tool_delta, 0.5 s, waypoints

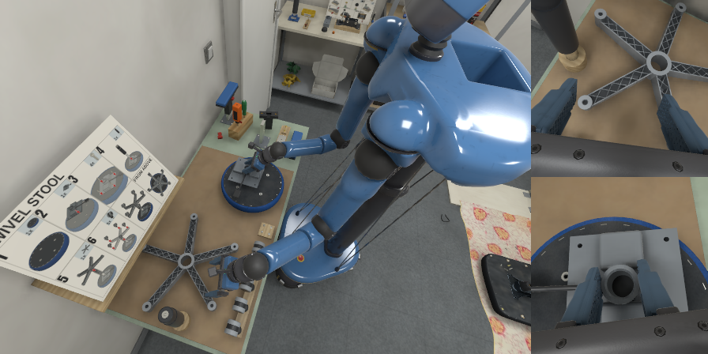R -27 1001 751, -62 77 13, 19 -1 98, 41. L -121 905 196, -64 77 0, 1 0 100, 94. Base. Camera 1129, 6 82 57, 100 -7 0

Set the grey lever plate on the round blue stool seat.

R441477452501501500460 L500500499 B500500500
